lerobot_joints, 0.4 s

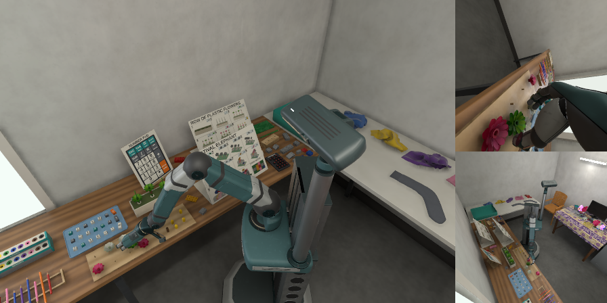R joints -7 41 110 -21 -44, 665 57 63, 37 -38 -85, 76 65 4, 62, tips 15 8 125, 24 85 126, 6 86 125. Torso joints 625. Base. Camera 151 690 1192, 6 -75 -66, -100 -6 -3
{"j1.pos": -6.6, "j2.pos": 41.4, "j3.pos": 110.3, "j4.pos": -21.1, "j5.pos": -43.9, "grip.pos": 65, "thumb_x.pos": 15.2, "thumb_y.pos": 8.0, "thumb_z.pos": 124.7, "index_x.pos": 24.0, "index_y.pos": 85.1, "index_z.pos": 125.9, "middle_x.pos": 6.4, "middle_y.pos": 85.7, "middle_z.pos": 125.5, "t1.pos": 624.7, "forward.pos": 0.0, "left.pos": 0.0, "turn_left.pos": 0.0}

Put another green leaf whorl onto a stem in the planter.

{"j1.pos": -6.1, "j2.pos": 42.8, "j3.pos": 109.8, "j4.pos": -22.8, "j5.pos": -43.2, "grip.pos": 65, "thumb_x.pos": 15.3, "thumb_y.pos": 8.1, "thumb_z.pos": 124.7, "index_x.pos": 23.9, "index_y.pos": 84.9, "index_z.pos": 125.8, "middle_x.pos": 6.3, "middle_y.pos": 85.8, "middle_z.pos": 125.5, "t1.pos": 624.7, "forward.pos": -0.1, "left.pos": 0.0, "turn_left.pos": 0.0}
